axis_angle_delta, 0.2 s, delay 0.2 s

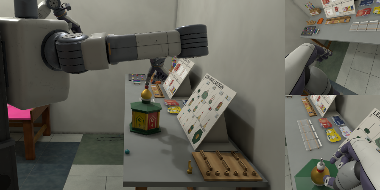R 597 -103 241, 0 45 -89, 100 0 0, 16, tips 15 25 124, 15 69 125, 7 43 74, -10 40 66, -21 39 59. L 503 368 404, 0 0 -100, -100 0 0, 96, tips 15 12 123, 21 -106 124, 4 -106 125, -13 -107 122, -28 -104 102. Base. Camera -420 -868 528, 75 60 -27, 63 -77 4

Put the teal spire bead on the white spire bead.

right position: -4.0 -2.4 -2.7; gripper: 1.7; thumb: 0.0 0.0 0.0; index: -0.1 0.1 0.0; middle: 0.0 0.0 0.0; ring: 0.0 0.0 0.0; little: 0.0 0.0 0.0
left position: 0.0 0.0 0.0
base: 0.0 0.0 0.0
